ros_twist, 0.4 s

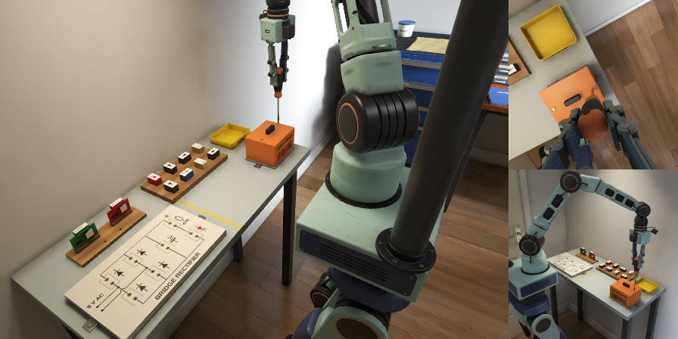R 425 -364 268, 0 -2 -100, -22 -98 2, 33. Base. Camera -75 551 655, 45 -67 -59, -85 -53 -4

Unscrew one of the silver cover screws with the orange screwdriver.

twist: {linear: {x: 0.001, y: -0.001, z: 0.000}, angular: {x: -0.02, y: 0.02, z: 1.95}}
gripper: {position: 0.024}
cmd_vel: {linear: {x: 0.000, y: 0.000}, angular: {z: 0.000}}
